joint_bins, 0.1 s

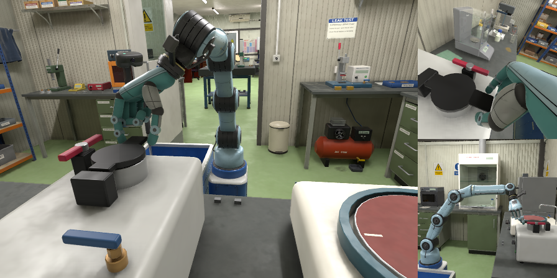R joints 91 24 3 60 142 -76 -81, 120 -775 254, 0 -34 -94, -100 -1 0, 31, tips 18 22 148, 18 89 150, 8 52 88, -12 48 78, -26 47 70. Camera 370 -1249 434, -17 92 -35, 99 17 -4

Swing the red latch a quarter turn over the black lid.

130 129 126 126 134 131 120 68 128 128 128 128 128 128 128 128 128 128 128 128 128 128 128
